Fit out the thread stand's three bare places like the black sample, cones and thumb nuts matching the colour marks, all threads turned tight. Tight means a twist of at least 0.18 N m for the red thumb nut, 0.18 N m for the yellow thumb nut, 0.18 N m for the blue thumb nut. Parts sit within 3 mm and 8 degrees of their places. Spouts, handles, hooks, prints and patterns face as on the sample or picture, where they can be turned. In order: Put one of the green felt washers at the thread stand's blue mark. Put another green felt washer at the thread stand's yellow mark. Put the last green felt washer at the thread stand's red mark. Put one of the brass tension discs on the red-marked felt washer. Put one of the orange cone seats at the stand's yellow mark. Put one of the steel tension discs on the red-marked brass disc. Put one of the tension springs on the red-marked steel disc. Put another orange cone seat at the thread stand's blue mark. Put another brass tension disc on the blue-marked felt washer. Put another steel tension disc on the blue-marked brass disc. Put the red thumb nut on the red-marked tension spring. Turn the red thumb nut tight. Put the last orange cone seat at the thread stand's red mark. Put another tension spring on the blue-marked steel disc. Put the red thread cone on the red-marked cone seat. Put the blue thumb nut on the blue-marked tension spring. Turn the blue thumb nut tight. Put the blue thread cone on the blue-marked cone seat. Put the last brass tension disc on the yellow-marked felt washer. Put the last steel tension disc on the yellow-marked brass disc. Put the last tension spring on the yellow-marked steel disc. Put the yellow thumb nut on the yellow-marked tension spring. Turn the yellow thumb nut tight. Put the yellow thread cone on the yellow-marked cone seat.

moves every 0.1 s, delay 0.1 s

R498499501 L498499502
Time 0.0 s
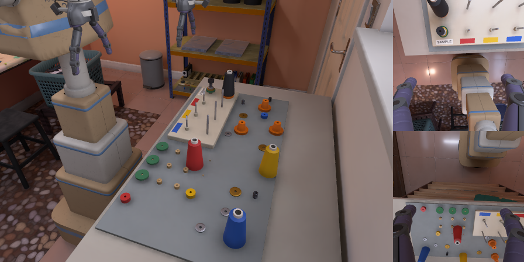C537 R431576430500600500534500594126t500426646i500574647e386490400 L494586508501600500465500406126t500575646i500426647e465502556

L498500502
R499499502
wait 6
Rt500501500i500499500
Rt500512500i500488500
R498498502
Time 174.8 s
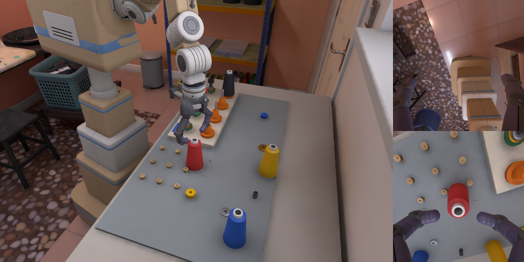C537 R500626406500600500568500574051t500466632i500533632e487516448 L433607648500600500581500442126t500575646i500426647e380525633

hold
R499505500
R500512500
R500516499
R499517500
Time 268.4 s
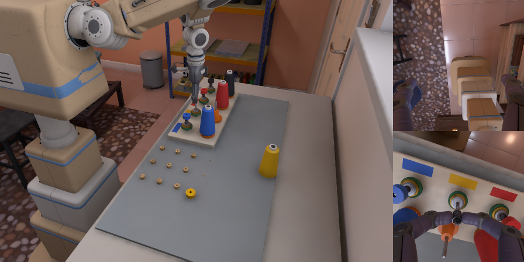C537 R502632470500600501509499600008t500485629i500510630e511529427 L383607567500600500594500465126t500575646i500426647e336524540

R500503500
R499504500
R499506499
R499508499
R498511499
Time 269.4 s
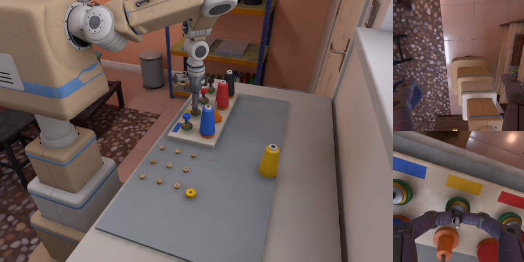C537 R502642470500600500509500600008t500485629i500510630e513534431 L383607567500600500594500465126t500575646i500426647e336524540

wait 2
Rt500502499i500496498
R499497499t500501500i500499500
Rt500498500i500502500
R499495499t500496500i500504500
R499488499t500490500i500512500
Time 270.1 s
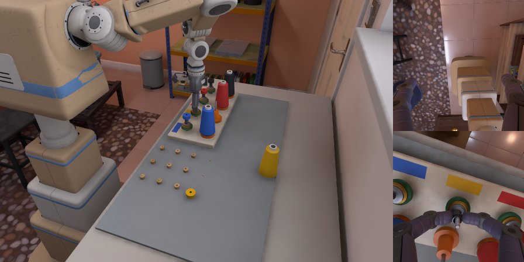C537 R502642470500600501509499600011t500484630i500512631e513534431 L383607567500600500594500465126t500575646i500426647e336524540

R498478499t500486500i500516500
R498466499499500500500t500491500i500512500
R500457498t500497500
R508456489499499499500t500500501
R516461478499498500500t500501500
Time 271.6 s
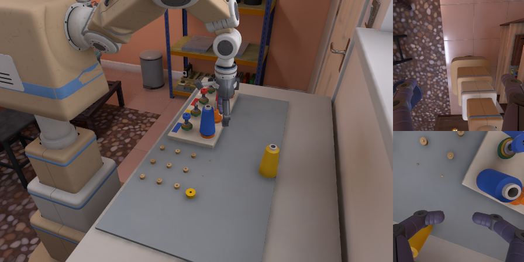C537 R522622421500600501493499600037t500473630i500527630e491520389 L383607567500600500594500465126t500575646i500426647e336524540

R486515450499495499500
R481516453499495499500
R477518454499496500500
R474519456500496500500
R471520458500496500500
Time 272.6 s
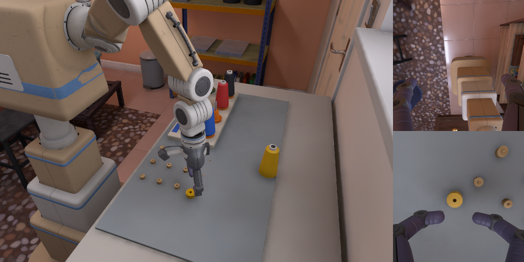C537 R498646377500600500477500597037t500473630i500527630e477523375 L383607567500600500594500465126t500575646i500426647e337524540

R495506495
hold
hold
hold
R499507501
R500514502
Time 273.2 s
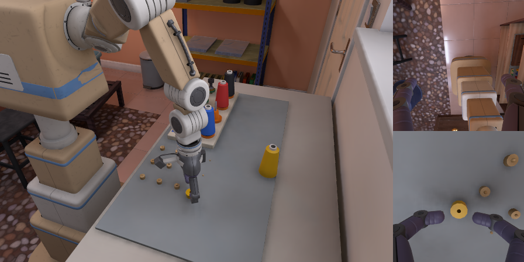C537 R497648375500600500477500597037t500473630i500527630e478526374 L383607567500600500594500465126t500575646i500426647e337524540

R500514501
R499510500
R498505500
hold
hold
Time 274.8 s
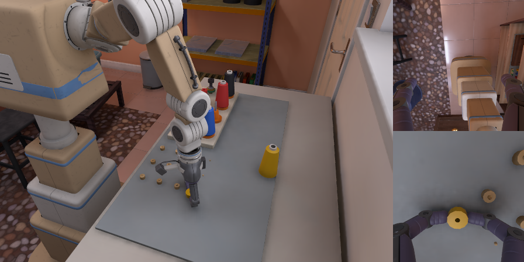C537 R497654376500600500477500597023t500479630i500518631e480530373 L383607567500600500594500465126t500575646i500426647e337524540

R499498499t500505498
R499495499t500506498i500492497
R499490500
R499484501500499500500
R500478504500496500500
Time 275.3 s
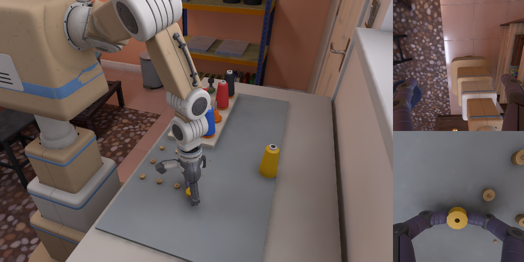C537 R498652376500600500477500597021t500479630i500517630e480528374 L383607567500600500594500465126t500575646i500426647e337524540

R503471512500486500500e505473521
R507467522500476500500
R508467531500468501500
R509470534500464500500
R508475535501463500500
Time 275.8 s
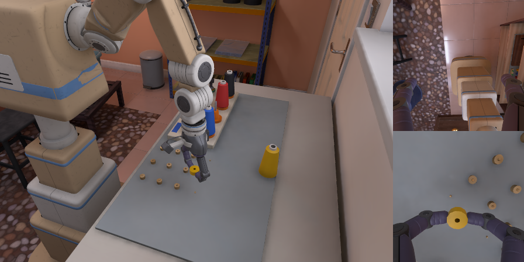C537 R501636387500600499441501581021t500479630i500517630e481511387 L383607568500600500594500465126t500575646i500426647e337524540

R507478534501463500500
R506480535501462500500
R506481535501463500500e501490514
R505483535501463500500e501492512
R504484534500464500500
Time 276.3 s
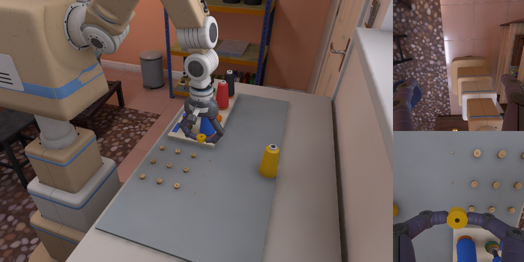C537 R505626405500600500404500529021t500479630i500517630e481505395 L383607567500600500594500465126t500575646i500426647e336524540

R502486535500464500500e504495513
R501487535501464500500e504504498
R500488534501463500500e508514487
R500488534501463500500e514521485
R499489535501463500500e520525490
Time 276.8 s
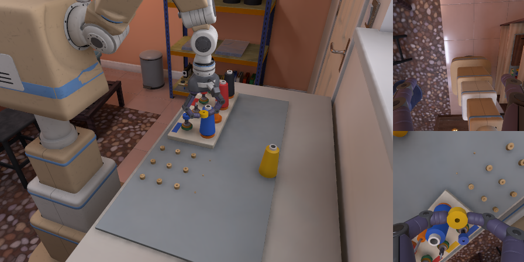C537 R507619425500600500409500459021t500479630i500517630e483505397 L383607567500600500594500465126t500575646i500426647e336524540

R498490536500463500500e522519504
R497491535500464500500
R496492535500464500500
R495494535501463500500
R493496535501463500500
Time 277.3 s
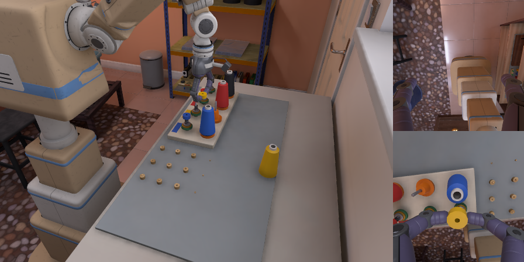C537 R507614444500600499457499410021t500479630i500517630e493512401 L383607568500600500594500465126t500575646i500426647e336524540

R493499535501464500500
R492502536501463500500e514502537
R491511535501463500500
R491520532501467500500
R494530519501480500500
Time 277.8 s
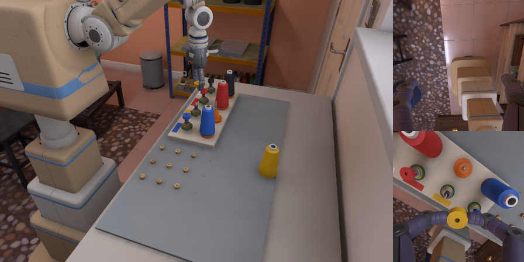C537 R503616464500600499526499404021t500479630i500517630e501514419 L383607567500600500594500465126t500575646i500426647e336524540

R497536507501492500500
R498530500
R499519499
R499508499
hold
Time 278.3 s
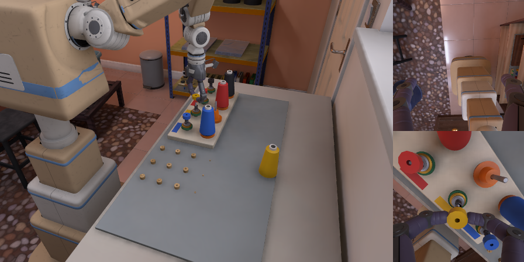C537 R502632469499600500544500410021t500479630i500517630e508523430 L384607567500600500594500465126t500575646i500426647e336524540

hold
hold
R498500499
R498501498
R499502498
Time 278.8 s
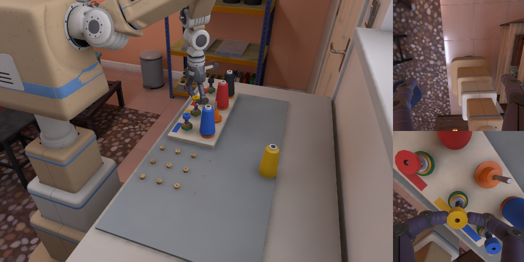C537 R502633469500600500543500410021t500479630i500517630e508524430 L383607567500600500594500465126t500575646i500426647e336524540

R499503499
R499504500
R499503499
R499502499
R498502499
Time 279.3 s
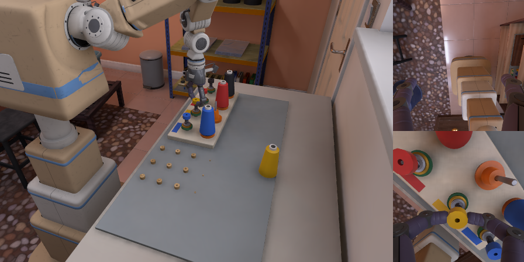C537 R502636469500600500543500410021t500479630i500517630e509526431 L383607567500600500594500465126t500575646i500426647e336524540

hold
hold
hold
R498498499500521500500t500506497i500490496
R498499499500543500500t500510495i500485492
R498499499500551499500t500511494i500483490
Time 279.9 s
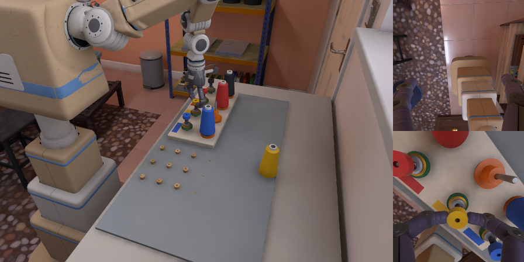C537 R502637469499600500532500405021t500480630i500517630e510526431 L383607567500600500594500465126t500575646i500426647e336524540

R498498499500551499500t500512494i500482490
R498498499500551500500i500482491
R498498499500551500500
R498498500500551500500
R498498500500552500500
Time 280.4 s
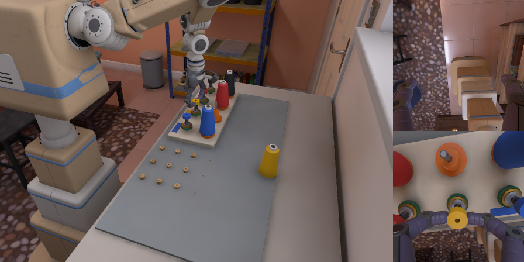C537 R502637469500600500441500420020t500480629i500516630e511529430 L383607567500600500594500465126t500575646i500426647e336524540

R498498500500552500500
R498498500500552500500
R499498500500552500500
R499498500500552500500
R499498500500551500500
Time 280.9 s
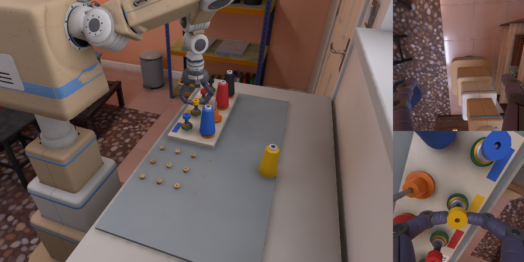C537 R502637470500600500400500505020t500480629i500517630e511531429 L383607567500600500594500465126t500575646i500426647e336524540

R499498500500551500500
R499498500500550500500
R499498500500552500500
R499498499500551500500
R499499499500552500500
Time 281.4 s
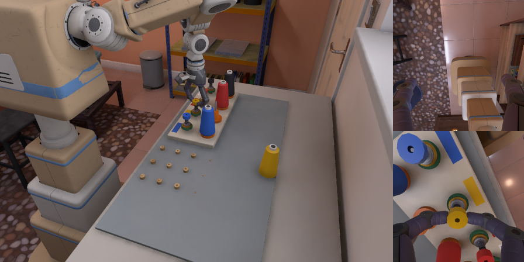C537 R502637470500600500447500585020t500480629i500516630e512533428 L383607567500600500594500465126t500575646i500426647e336524540

R499498499500552500500
R499498499500552500500
R499499499500551500500
R499498499500548500500
R499498499500536500500
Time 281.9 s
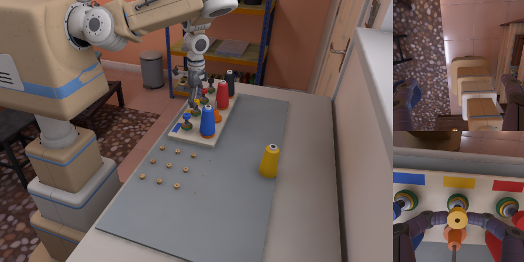C537 R502637470500600500540500592020t500480629i500516630e513535427 L383607567500600500594500465126t500575646i500426647e336524540

R499498499500521500500
R499498499500516500500
R499498499500514500500
R498499500500513500500e501503502
R498499500500513500500e504520497
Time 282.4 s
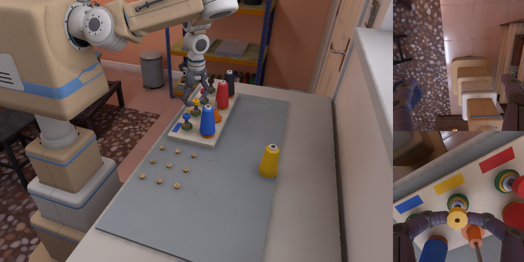C537 R502637470499600500579500562020t500480629i500516630e513536426 L383607567500600500594500465126t500575646i500426647e336524540

R498499500500509500500e507537490
R499498499500505500500e505530492
Re502512498
hold
hold
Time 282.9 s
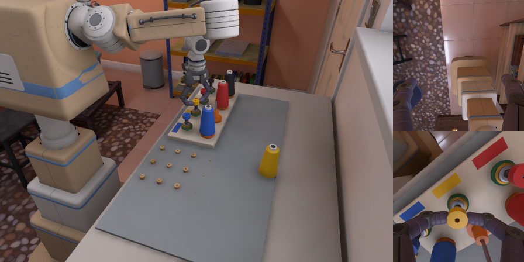C537 R502637470499600500586501552020t500480629i500516630e515547422 L383607567500600500594500465126t500575646i500426647e336524540

R499498499500497500500t500510495i500485492
R499498499500495500500t500504498i500493497
R499498499500492499500t500499500i500500501e499493505
R499498499500485499500t500497500i500502500e499487504
R498499499500469500500t500496500i500504500
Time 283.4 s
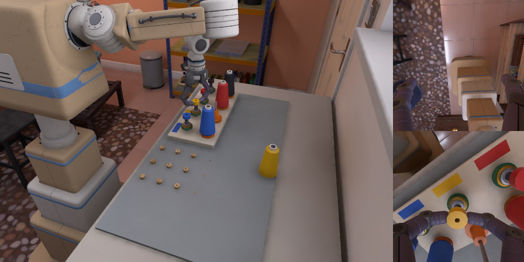C537 R502637470500600500582500558021t500479630i500517631e515546423 L383607567500600500594500465126t500575646i500426647e336524540

R498499499500454500500t500493501i500508499
R498498500500448500500t500496500i500509499
R498498500500447500500t500499500i500506500
R498498499500446500500i500502500
R498498499500446500500i500499500
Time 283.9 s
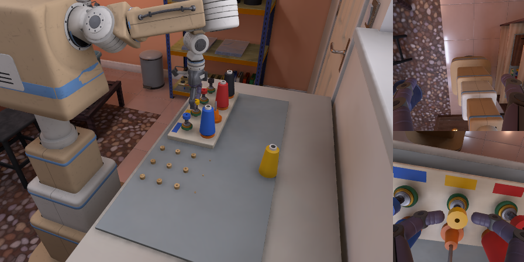C537 R502637470500600500514500599036t500473630i500526630e514543424 L383607567500600500594500465126t500575646i500426647e336524540

R498498499500445500500i500499500
R498498499500445500500e500499502
R498498498500446500500
R499499498500446500500
R499498499500446500500
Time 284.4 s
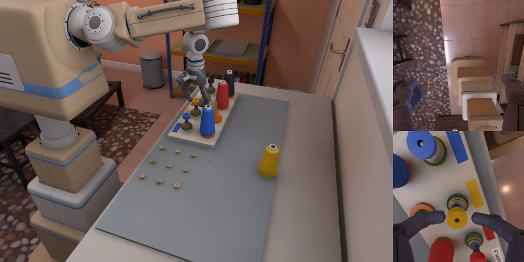C537 R502637470500600500423500563035t500474630i500526630e514542424 L383607567500600500594500465126t500575646i500426647e336524540

R498498498500446499500
R498498498500446499500e501500500
R499498498500446500500
R499499499500445500500
R499499499500446500500
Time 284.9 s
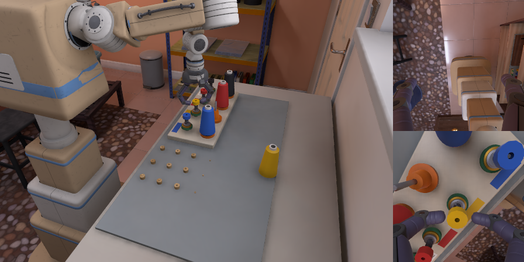C537 R502637469500600500410500457035t500474630i500526630e514542424 L383607567500600500594500465126t500575646i500426647e336524540

R499498499500446500500
R500498498500447500500
R500498498500446500500
R499498499500446500500e501501499
R499498500501446500500
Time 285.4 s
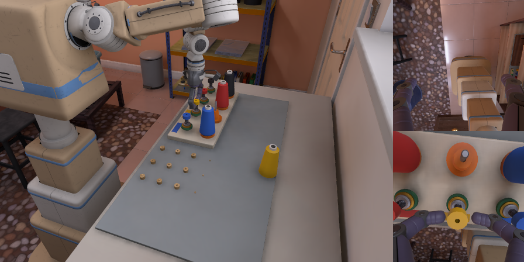C537 R502637469500600500480500402035t500474630i500526630e514540424 L383607567500600500594500465126t500575646i500426647e336524540

R500498499500446500500
R500498499500446500500
R499498499500445500500
R499498500501446500500
R499498500501447500500
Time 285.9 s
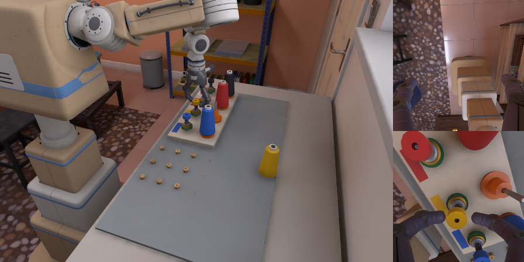C537 R502637469500600500574500432035t500474630i500526630e514540424 L383607567500600500594500465126t500575646i500426647e336524540

R499498500500446500500
R499499500500450500500e500498504
R499499499500469500500
hold
hold
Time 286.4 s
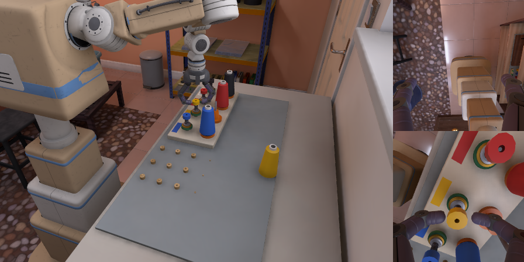C537 R502637470499600500599501513035t500474630i500526630e514539425 L383607568500600500594500465126t500575646i500426647e336524540

R498498499500500500500
Rt500505500i500495500
hold
R499498499500502500500
Rt500499500i500495500
R499498499500503499500t500497500i500495500
